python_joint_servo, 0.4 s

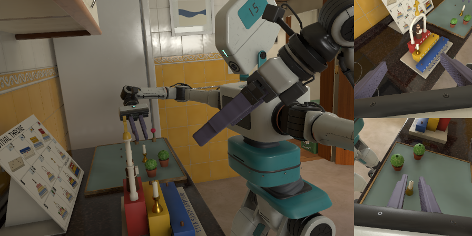R joints 97 70 -89 87 -40 85 -76, 450 -263 114, -5 76 -64, 100 6 0, 27. L joints 96 84 -45 82 -58 103 -33, 411 437 310, 50 -59 -64, -76 -64 0, 128. Torso joints 302. Base. Camera 630 914 450, -27 -94 -22, -95 30 -8
right.servo_j([1.689, 1.230, -1.552, 1.521, -0.694, 1.481, -1.324])
right.gripper.move(0.027)
left.servo_j([1.679, 1.466, -0.779, 1.429, -1.018, 1.800, -0.568])
left.gripper.move(0.128)
torso.move(0.302)
base.move(0.000, 0.000, 0.000)

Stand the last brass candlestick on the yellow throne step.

right.servo_j([1.653, 1.235, -1.559, 1.551, -0.703, 1.436, -1.339])
